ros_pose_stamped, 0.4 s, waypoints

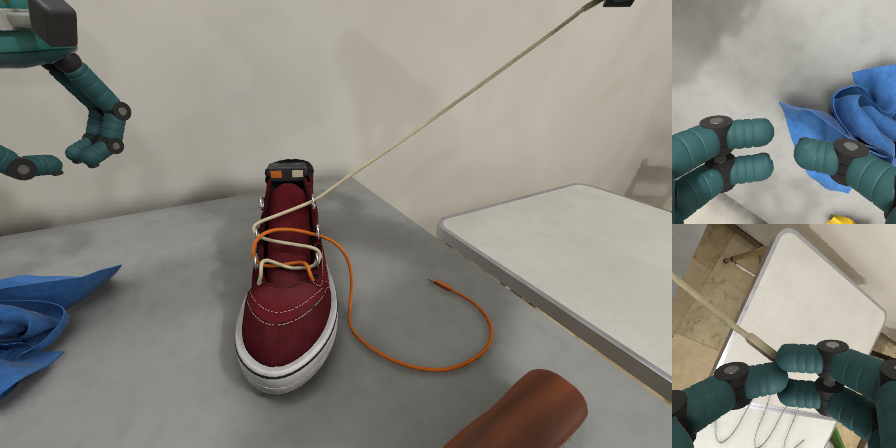R 470 -334 1100, 39 -31 -86, 62 -61 50, 0, tips 0 -7 129, 12 4 130, -12 3 130. L 509 169 963, 8 -1 -100, -79 60 -7, 11, tips 0 14 129, 12 -14 131, -12 -13 131. Base. Head -12 30. Camera 196 -19 1059, 85 -18 -50, -21 -98 0
right_pose: {position: {x: 0.4697, y: -0.3337, z: 1.1002}, orientation: {x: 0.888, y: 0.378, z: 0.124, w: 0.230}}
right_gripper: {position: 0.0000}
right_thumb: {thumb_x: 0.0000, thumb_y: -0.0066, thumb_z: 0.1288}
right_index: {index_x: 0.0115, index_y: 0.0041, index_z: 0.1303}
right_middle: {middle_x: -0.0115, middle_y: 0.0032, middle_z: 0.1299}
left_pose: {position: {x: 0.5094, y: 0.1686, z: 0.9633}, orientation: {x: -0.444, y: 0.895, z: -0.021, w: 0.035}}
left_gripper: {position: 0.0110}
left_thumb: {thumb_x: 0.0000, thumb_y: 0.0144, thumb_z: 0.1294}
left_index: {index_x: 0.0115, index_y: -0.0138, index_z: 0.1309}
left_middle: {middle_x: -0.0115, middle_y: -0.0134, middle_z: 0.1307}
base: {forward: 0.0000, left: 0.0000, turn_left: 0.000}
head: {pan: -0.209, tilt: 0.526}

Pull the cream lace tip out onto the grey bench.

right_pose: {position: {x: 0.4693, y: -0.3405, z: 1.1040}, orientation: {x: 0.888, y: 0.379, z: 0.124, w: 0.230}}
right_thumb: {thumb_x: 0.0000, thumb_y: -0.0041, thumb_z: 0.1273}
right_index: {index_x: 0.0115, index_y: 0.0024, index_z: 0.1289}
right_middle: {middle_x: -0.0115, middle_y: 0.0027, middle_z: 0.1293}
left_index: {index_x: 0.0115, index_y: -0.0137, index_z: 0.1310}
left_middle: {middle_x: -0.0115, middle_y: -0.0136, middle_z: 0.1307}
